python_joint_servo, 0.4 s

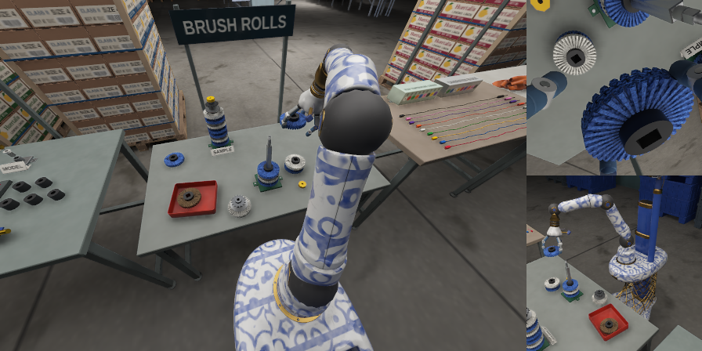R joints 24 19 -5 80 19 71 -63, 552 -178 321, 30 16 -94, 82 46 34, 104, tips 0 -55 148, 58 26 147, -57 25 147. Torso joints 424. Base. Head -17 50. Camera 14 129 724, 61 -19 -77, -29 -96 0
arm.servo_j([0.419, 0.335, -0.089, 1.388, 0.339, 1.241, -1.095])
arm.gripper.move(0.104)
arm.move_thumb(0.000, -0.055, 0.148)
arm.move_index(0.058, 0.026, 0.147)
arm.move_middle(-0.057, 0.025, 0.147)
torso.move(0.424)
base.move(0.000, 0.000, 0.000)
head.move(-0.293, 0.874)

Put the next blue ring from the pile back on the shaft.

arm.servo_j([0.300, 0.163, -0.039, 1.634, 0.310, 1.125, -0.966])
arm.gripper.move(0.089)
arm.move_index(0.037, 0.022, 0.147)
arm.move_middle(-0.036, 0.021, 0.147)
head.move(-0.291, 0.873)
